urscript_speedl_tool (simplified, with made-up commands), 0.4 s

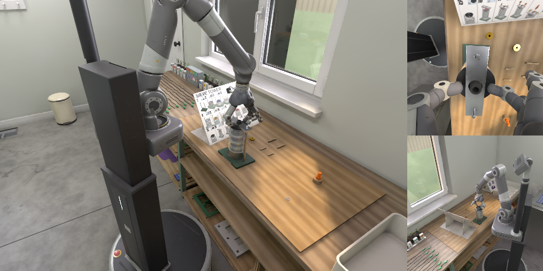R 169 566 1011, 0 100 0, 86 0 51, 48, tips 0 -37 160, 30 109 169, 0 35 162, -30 110 169. Base. Camera 780, 0 53 85, 100 0 0

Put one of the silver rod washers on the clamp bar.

speedl(in_tool([0.000, 0.000, -0.022, 0.00, 0.00, 0.00]), a=5)
rq_move(171)
set_thumb([0.000, 0.000, 0.000])
set_index([0.000, 0.017, -0.014])
set_middle([0.000, 0.000, 0.000])
set_ring([0.000, 0.013, -0.012])
set_base([0.000, 0.000, 0.000])
